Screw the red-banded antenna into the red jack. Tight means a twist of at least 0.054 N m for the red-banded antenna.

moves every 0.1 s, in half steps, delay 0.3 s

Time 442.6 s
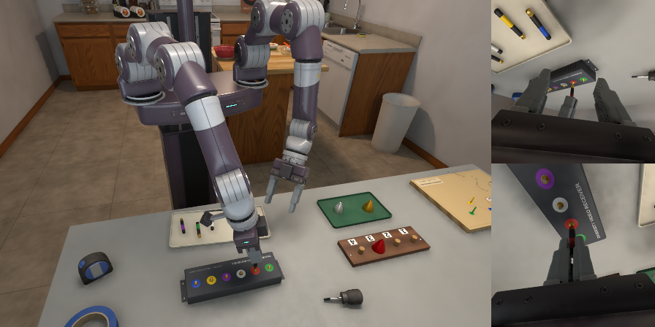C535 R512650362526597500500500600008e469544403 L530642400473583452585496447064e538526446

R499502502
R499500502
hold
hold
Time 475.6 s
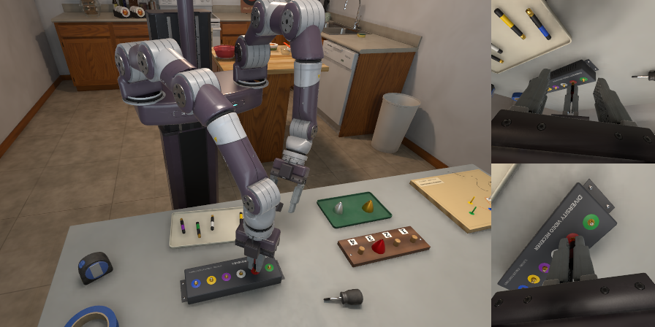C535 R511658362500600501583500444009e476558405 L530642400473583452585496447064e538526446

R497498501500590500500
R497498501498572499500
R497498501498558499500
R497498501500554500500
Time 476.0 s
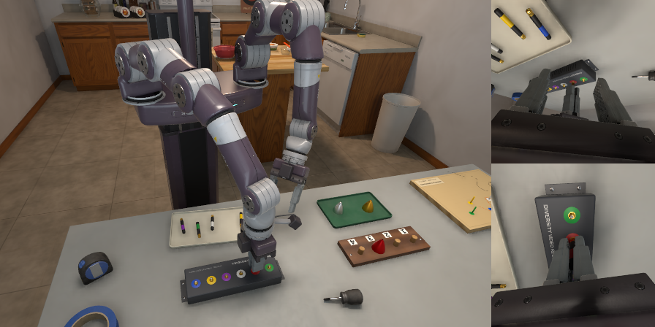C535 R512658362500600501530501405009e476558405 L530642400473583452585496447064e538526446

R497498501500542500500
R499498502498520499500
R499498502498506499500
hold
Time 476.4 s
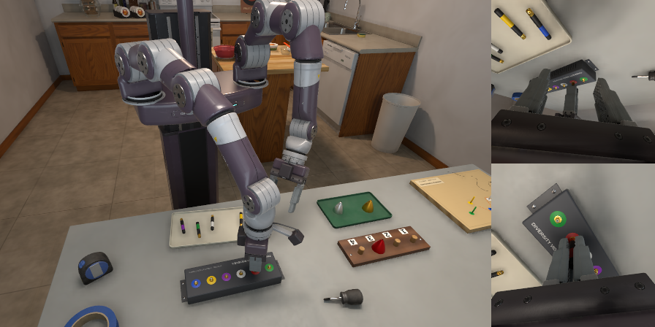C535 R511658362499600501482500402009e476558405 L530642400473583452585496447064e538526446

hold
R500496500498510499500
R500494500498518499500
R500494500498514499500
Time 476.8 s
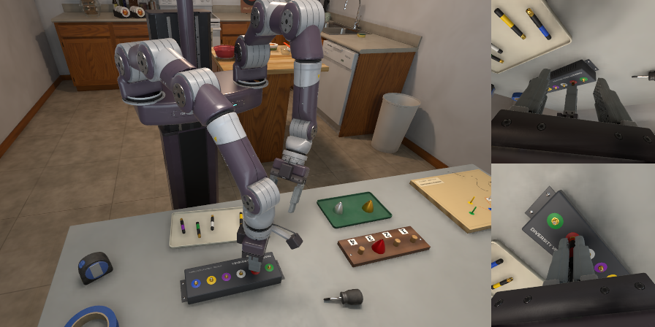C535 R511658362500600500473500404009e476558405 L530642400473583452585496447064e538526446

hold
hold
R499492502500500500517
hold
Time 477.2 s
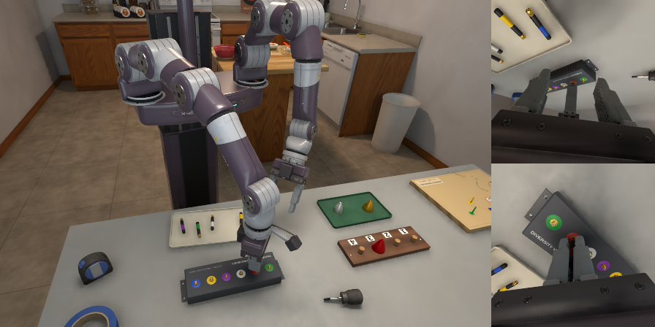C535 R511658362500600500465500406009e476558405 L530642400473583452585496447064e538526446

hold
R496500503
R497498501498500499505
R497490501
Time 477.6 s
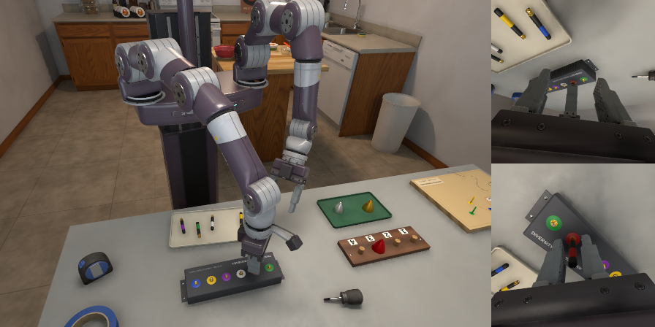C535 R511657362500600500465500406026e476557405 L530642400473583452585496447064e538526446

R499478502500500500506
R499460502
R498446504500500500507
R493438510496500495500
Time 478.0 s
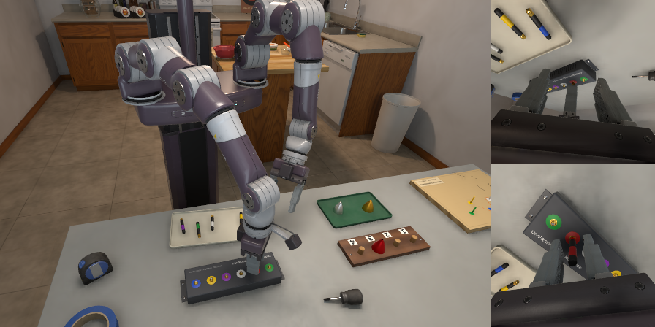C535 R511656362500600500465500407031e476556405 L530642400473583452585496447064e538526446

R487434516490500490506
R479428523483500486500
R476428528480500482500
R480444525483500486500
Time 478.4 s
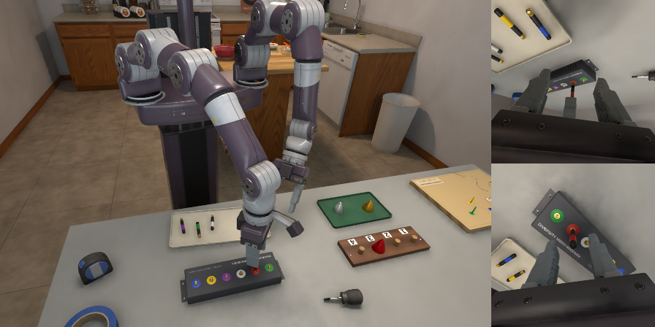C535 R511644363503600497464498407050e474539408 L530642400473583452585497447064e538526446

R484462517487500491500
R493482510
R496494503
hold
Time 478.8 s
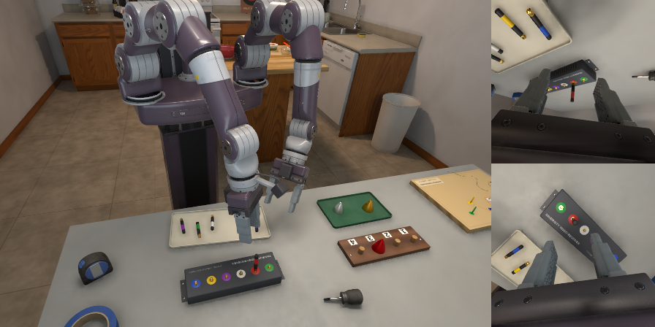C535 R507631367513598484464490407050e469524414 L530642401473583452585496447064e538526446

R499498502
hold
hold
hold
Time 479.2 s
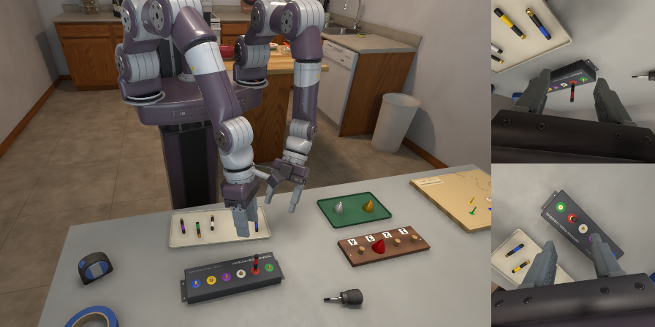C535 R506629368515597481464488408050e467521415 L530642400473583452585497447064e538526446

hold
hold
hold
hold
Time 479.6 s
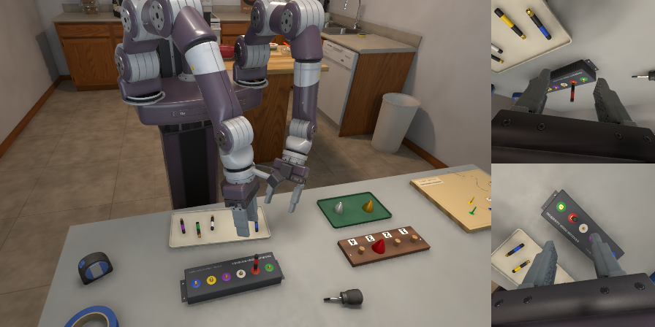C535 R506629368515597482464488408050e467521416 L530642400473583452585496447064e538526446

hold
hold
hold
hold
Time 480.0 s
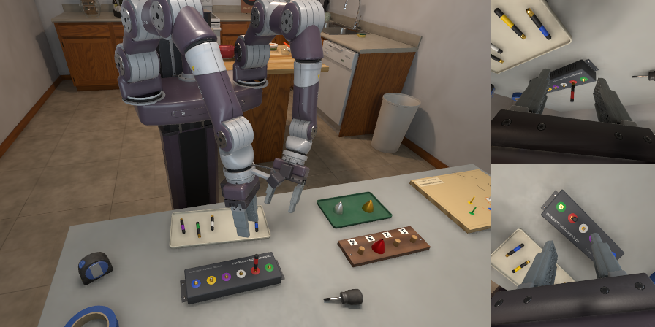C535 R506629368515597482464488408050e467521416 L530642400473583452585496447064e538526446

hold
hold
hold
hold
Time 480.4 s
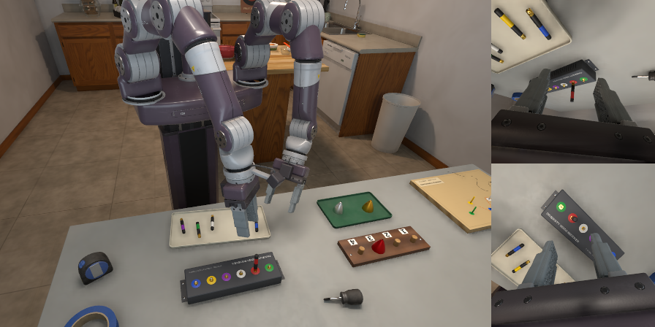C535 R506629368515597482464488408050e467521416 L530642400473583452585496447064e538526446

done
